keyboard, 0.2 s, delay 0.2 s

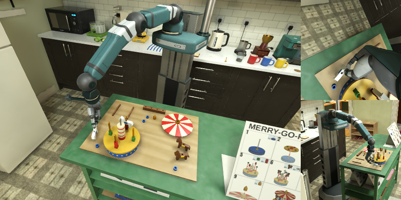R -243 577 544, 8 84 -53, -1 54 84, 7, tips 15 30 124, 16 60 125, 7 44 66. Base. Camera 1543, 3 60 80, 100 -5 0

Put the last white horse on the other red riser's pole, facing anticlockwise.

> d3 r25 s2 k2 q16 l1 x7
